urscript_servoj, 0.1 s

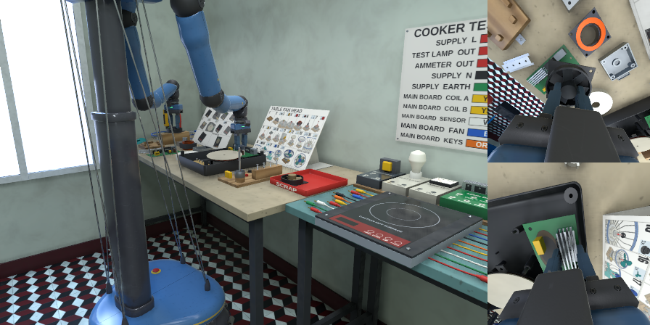R joints -22 21 67 0 -87 -55, 528 -39 72, 1 0 -100, 97 -23 1, 32. L joints 27 9 98 0 -109 1, 440 398 156, -3 -1 -100, 46 -89 -1, 31. Torso joints 788. Base. Camera -730 -1200 412, 72 65 -24, 67 -74 -2
servoj([-0.3768, 0.3645, 1.1628, -0.0010, -1.5208, -0.9586]) # right
rq_move(169) # right
servoj([0.4664, 0.1621, 1.7117, -0.0056, -1.8988, 0.0118]) # left
rq_move(172) # left
set_torso([0.788])
set_base([0.000, 0.000, 0.0000])

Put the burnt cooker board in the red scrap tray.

servoj([-0.3735, 0.3589, 1.2647, -0.0025, -1.6197, -0.9626]) # right
rq_move(199) # right
servoj([0.4666, 0.1608, 1.7144, -0.0060, -1.8996, 0.0115]) # left
rq_move(201) # left
set_base([0.000, 0.000, 0.0002])
